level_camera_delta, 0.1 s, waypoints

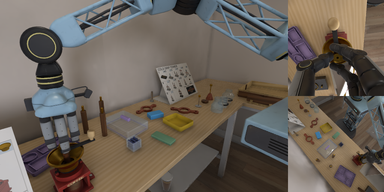R -246 285 393, 0 100 0, 55 0 -84, 20, tips 0 -18 174, 30 -8 170, 0 26 179, -30 -8 170. Camera 467, 0 34 94, 100 1 0

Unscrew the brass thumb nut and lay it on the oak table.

R503501497500451500485t500525488i500501500m500472490r500501500
